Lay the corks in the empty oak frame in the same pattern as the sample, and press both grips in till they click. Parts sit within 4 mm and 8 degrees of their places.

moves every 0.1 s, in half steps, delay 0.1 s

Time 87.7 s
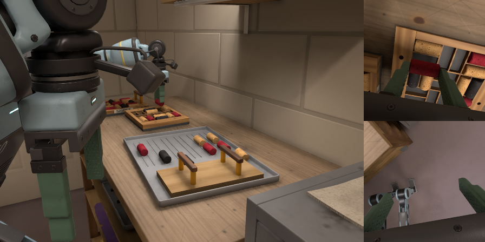C517 R472547324499600500502500400110e423522274 L475574567500600500544500410048e399531559

hold
L500512497
L500524497
L498530499
L498530499
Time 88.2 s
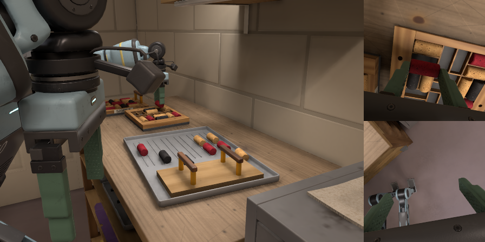C517 R472547324499600500502500400110e423522274 L475578567500600500544500410048e398532560

L500526500
L500520500
L500512500
hold
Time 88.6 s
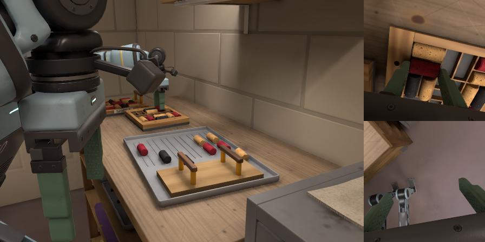C517 R472547324499600500502500400110e423522274 L475583567500600500544500410048e398532560

hold
hold
L500500500500500500512
hold
hold
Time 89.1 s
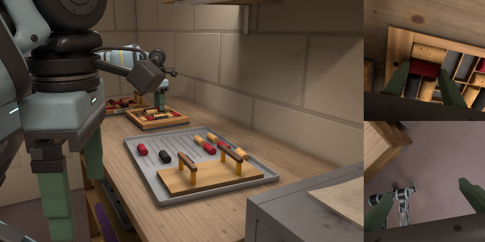C517 R472547324499600500502500400110e423522274 L475583567500600500544500410050e398532560

hold
L501488498
L503468492
L513458472
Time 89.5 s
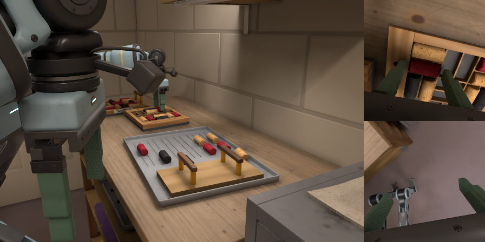C517 R472547324499600500502500400110e423522274 L475581566500600500544500410060e398532560

L529462439
Re499500502 L540472413500502500500e539484494
L544484401500504500500e546482491
L543492398e554486487
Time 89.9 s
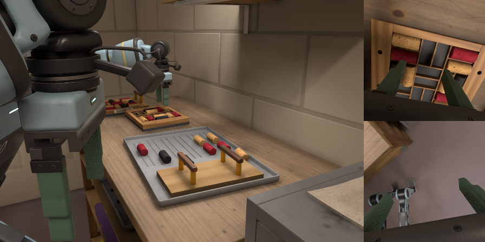C517 R472547324499600500502500400110e423521274 L481574552500600500543500410060e406529558

L543500398499502502500e559488483
L545502399498504499500e560488479
L546500398498504499500e565486475
L544500397e568486470
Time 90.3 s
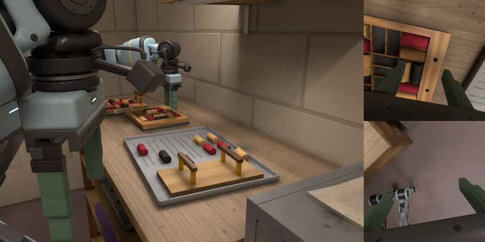C517 R472547324499600500502500400110e423522274 L491574530500600500541500409060e420526554

L546500398500504500500e573486464
L545502399e575488457
L544500397498504499500
L544500397498504499500
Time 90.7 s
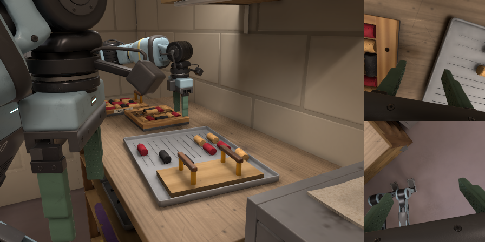C517 R472547324499600500502500400110e423522274 L500574508500600501539501408060e436524545

L546502398
L543504405500502500500
L537506418500504500500e555492444
L527510435
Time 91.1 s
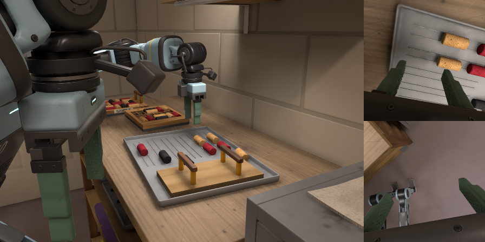C517 R472547324499600500502500400110e423522274 L510574487500600500537500407060e450523532

L517512458
L510512480
hold
L501500498
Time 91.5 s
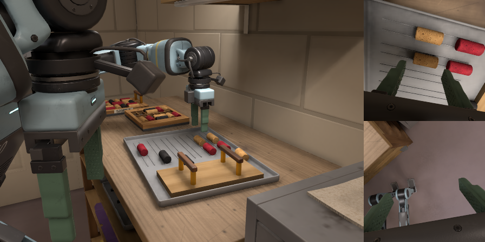C517 R472547324499600500502500400110e423522274 L513576479500600500536500407060e454523528

hold
hold
L500520500
L500540500500502500500
L499544502
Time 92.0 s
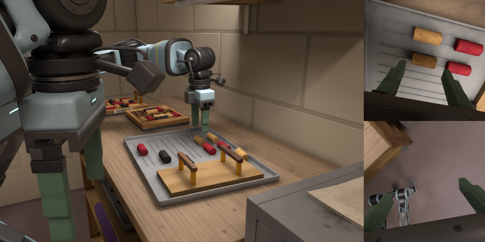C517 R472547324499600500502500400110e423522274 L513578479500600500536500407060e454524528

L499532502
L498518499
hold
L500500500
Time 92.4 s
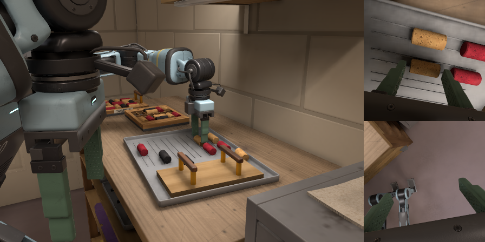C517 R472547324499600500502500400110e423522274 L513585479500600500535500406060e454527528

hold
hold
hold
L500500500500500500484
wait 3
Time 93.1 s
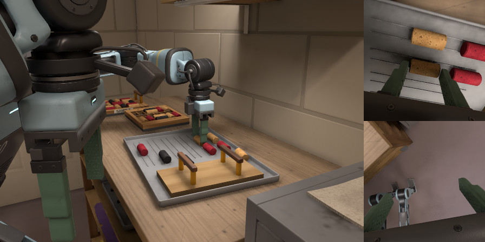C517 R472547324499600500502500400110e423522274 L513585479500600500535500406048e454527528

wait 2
L500490500
L500472500
L491454513
L474446536
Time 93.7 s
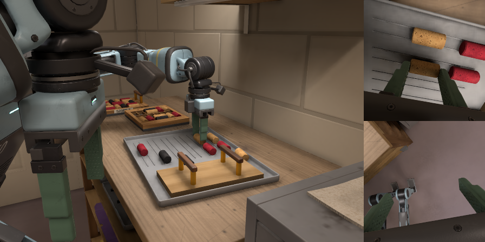C517 R472547324499600500502500400110e423522274 L513581479500600500535500406048e453525529

L458452559500498500500
Re502500501 L445470576499496502500e437488561
L441484583499496502500e427496564
L438494583e423502560
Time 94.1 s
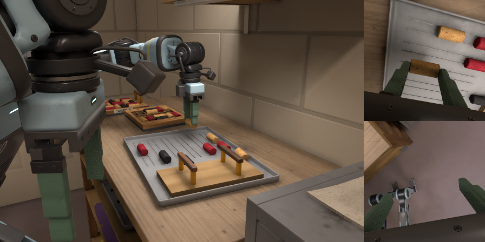C517 R472547324499600500502500400110e423522274 L505573491500600500536500407048e444523538

L438498583500496500500
L440500585
L440500585502496501500
L438500583
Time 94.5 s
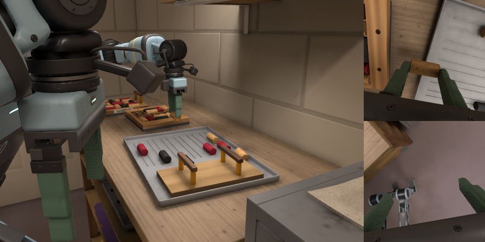C517 R472547324499600500502500400110e423522274 L492572509501600499539499408048e427524550

L438498583500496500500
L440500585
L440500585502496501500
L440500585
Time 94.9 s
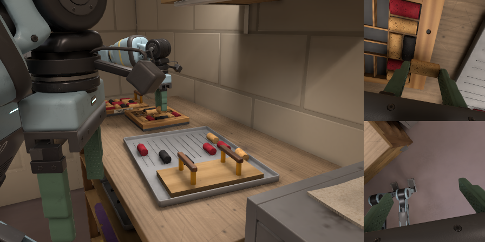C517 R472547324499600500502500400110e423522274 L477572529501600499541499409048e403529559

L440500585502496501500
L440502585500496500500
L444504578
L451506566500498500500
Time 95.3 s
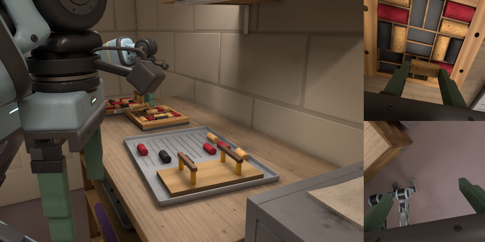C517 R472547324499600500502500400110e423522274 L465572545500600500543500410048e391532560

Re500498500 L464508550502498501500e462516498
L476510534
L487508518
hold
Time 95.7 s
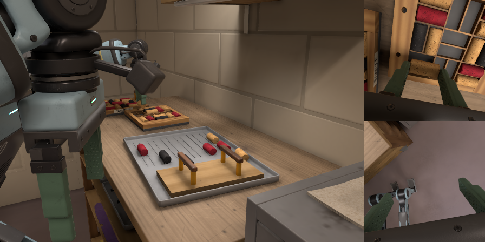C517 R472547324499600500502500400110e423521274 L456574557500600500544500410048e381536560

L500502500
hold
hold
L500512500
L500524500
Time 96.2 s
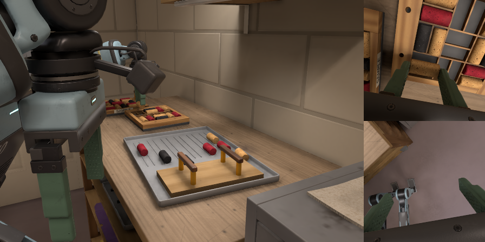C517 R472547324499600500502500400110e423521274 L456575557500600500544500410048e380536560

L500530500
L501530498
L500526500
L500520500
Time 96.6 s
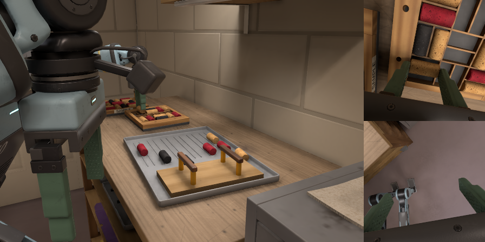C517 R472547324499600500502500400110e423521274 L456581557500600500544500410048e380536560

L500512500
hold
hold
L500498500500500500512
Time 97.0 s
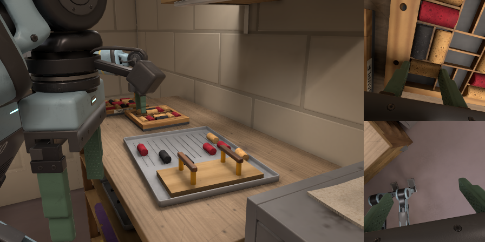C517 R472547324499600500502500400110e423521274 L456583557500600500544500410048e379536560

hold
L500500500
hold
L500498500
L501480496
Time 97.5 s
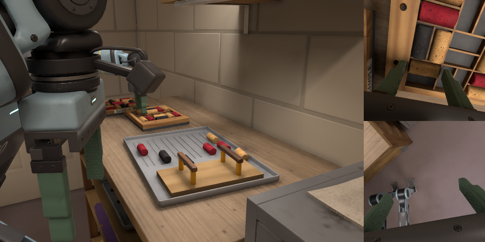C517 R472547324499600500502500400110e423521274 L456583557500600500544500410060e379536560

L502462484
L508458451500502500500
L512464418
L516478398500502500500
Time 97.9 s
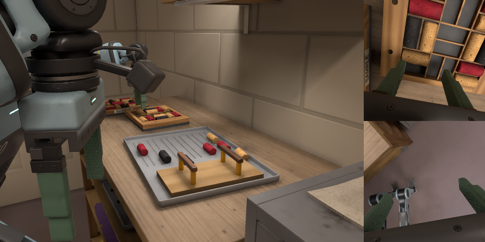C517 R472547324499600500502500400110e423521274 L457575548500600500544500410060e383534560

L515490390500504500500
L515496390497504500500
L516500388497504500500
L516500388
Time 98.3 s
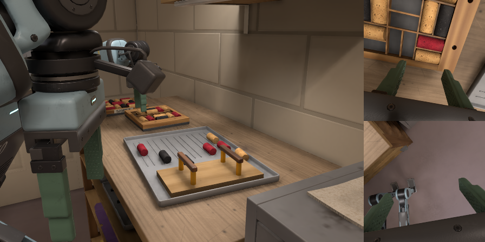C517 R472547324499600500502500400110e423521274 L460573527500600500542500409060e390533560

Re499500502 L516500388500502500500e579476490
L516500388499504502500e586470483
L516500388e591468476
L516502388497504500500
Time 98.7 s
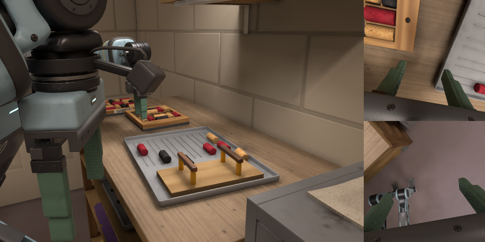C517 R472547324499600500502500400110e423521274 L464574503500600501540501408060e408528558

L516500388498504499500
L515500390
L515502390498502499500
L513506403e583478439
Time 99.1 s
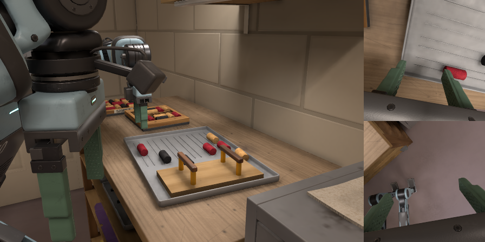C517 R472547324499600500502500400110e423521274 L468574476500600500537500407060e435522545

L511508419499502502500
L508510444
L506512465498502499500
L503508485
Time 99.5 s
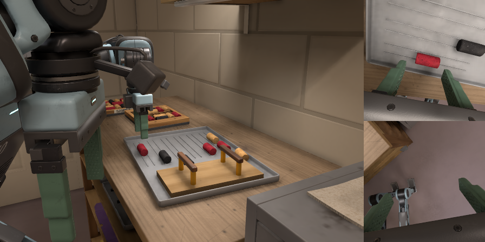C517 R472547324499600500502500400110e423522274 L469576463500600500537501407060e445520537

hold
L500500500
hold
L500502500
L500512500
L499524502500502500500
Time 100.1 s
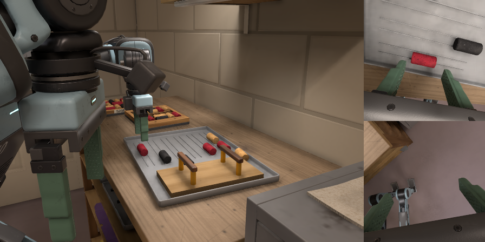C517 R472547324499600500502500400110e423522274 L470577462500600500536500407060e446521536

L499532502
L502534501500502500500
L500528500
L500518500
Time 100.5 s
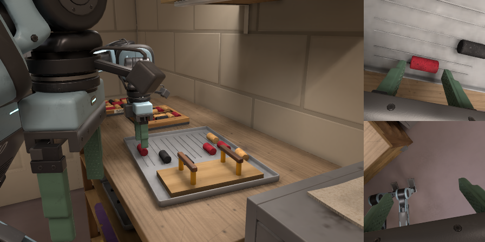C517 R472547324499600500502500400110e423522274 L470583462500600500535500406060e447524536

L500510500
hold
hold
hold
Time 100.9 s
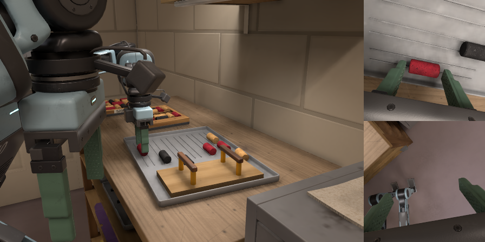C517 R472547324499600500502500400110e423522274 L470585462500600500535500406060e447525536

L500500500500500500484
hold
hold
hold
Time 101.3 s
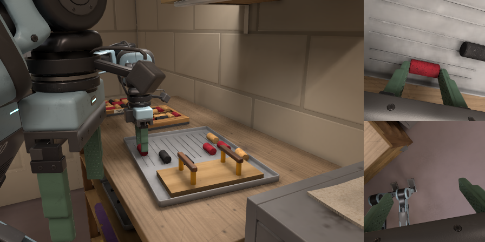C517 R472547324499600500502500400110e423522274 L470585462500600500535500406048e447525536

L500488500
L499466502
L495450521
L489446553e449476540
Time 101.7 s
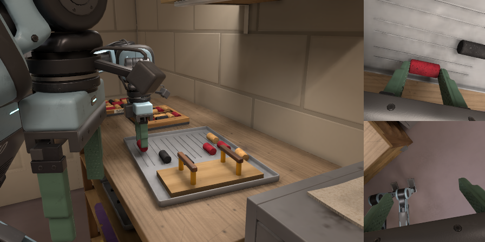C517 R472547324499600500502500400110e423522274 L469581463500600500535500406048e446523536

L485456583500498500500
L478474600502496501500
L476488609502496501500
L477494611500496500500
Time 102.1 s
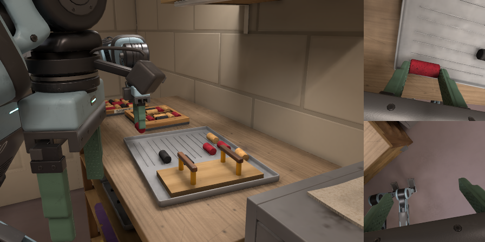C517 R472547324499600500502500400110e423521274 L465572484500600500537500407048e426523551

L477498611500496500500
L476500609502496501500
L478500610503496500500
L478500610503496500500
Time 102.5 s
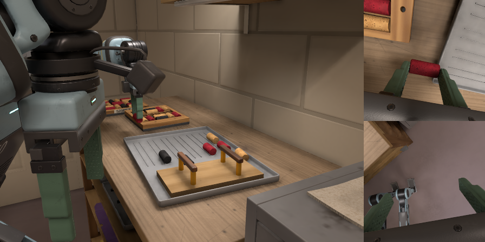C517 R472547324499600500502500400110e423521274 L460572508500600499539499408048e403529559

L477502611502496501500
L477500611500496500500
L478500610503496500500e428522500
Re503504500 L478502610503496500500e441524497
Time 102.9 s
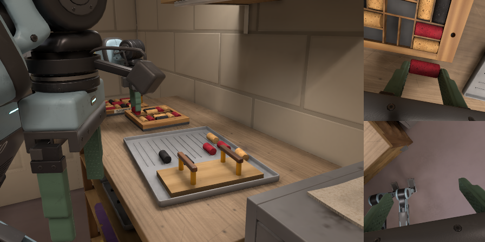C517 R472547324499600500502500400110e423521274 L455572529500600499542499409048e388533560

L480504601502496501500
L482504590
L486508571502498501500
L490510545
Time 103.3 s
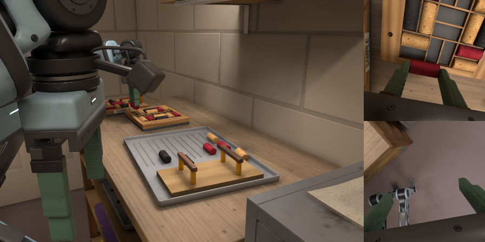C517 R472547324499600500502500400110e423522274 L451573551500600499544500410048e376537559

L495510524
L499506509
hold
hold
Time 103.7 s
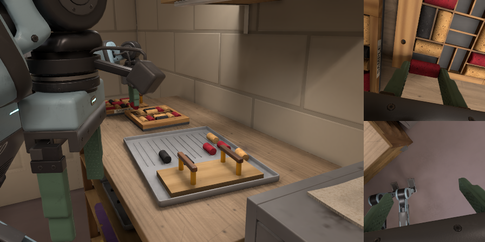C517 R472547324499600500502500400110e423522274 L450575554500600500544500410048e375537559

hold
L500512500
L500524500
L500528500
L500528500e492508497
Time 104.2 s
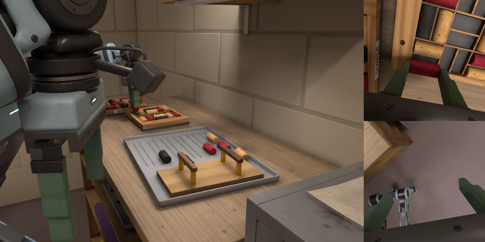C517 R472547324499600500502500400110e423522274 L450578554499600500544500410048e374537559

L500526500
L500520500
L500512500
hold
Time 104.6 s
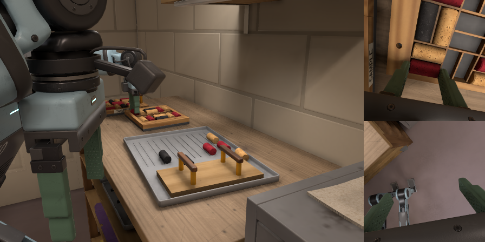C517 R472547324499600500502500400110e423522274 L450583554500600500544500410048e374538559

hold
hold
L500500500500500500512
hold
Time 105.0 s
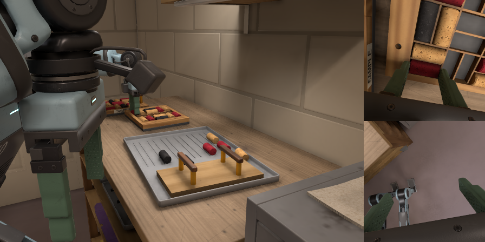C517 R472547324499600500502500400110e423522274 L450583554500600500544500410056e374538559

hold
hold
L501488498
L503470495
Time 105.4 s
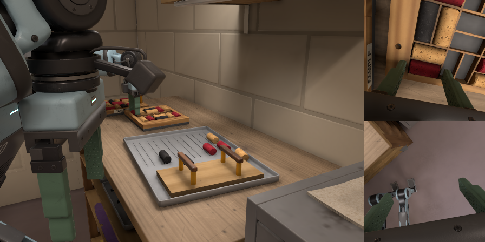C517 R472547324499600500502500400110e423522274 L450582554500600500544500410060e374538559

L521460481
L545462458
L565472441500502500500
L574484430
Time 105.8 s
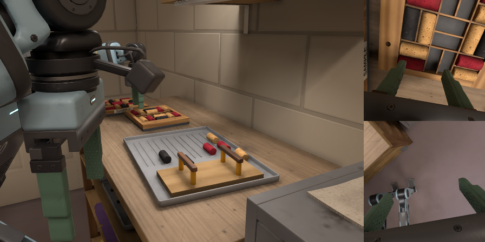C517 R472547324499600500502500400110e423522274 L456575548500600500544500410060e380536560

L577492427500504500500
L577498427
L577500427498502499500e591474486
Re496496499 L577500427498502499500e590472481
